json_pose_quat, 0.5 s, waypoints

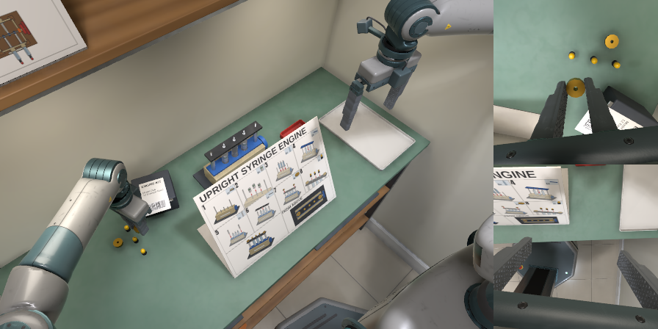R 482 -201 366, 0 0 -100, 0 -100 0, 128. L 604 409 128, 0 0 -100, 86 51 0, 26. Base. Camera 138 333 977, 49 -27 -83, -49 -87 0
{"right": {"position": [0.482, -0.201, 0.366], "rotation": [0.000, -1.000, 0.000, 0.001], "gripper": 0.128}, "left": {"position": [0.604, 0.409, 0.128], "rotation": [0.001, -0.494, -0.869, 0.001], "gripper": 0.026}, "base": [0.000, 0.000, 0.000]}

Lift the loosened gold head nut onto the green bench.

{"left": {"position": [0.585, 0.477, 0.048], "rotation": [0.002, -0.628, -0.778, -0.001], "gripper": 0.000}}
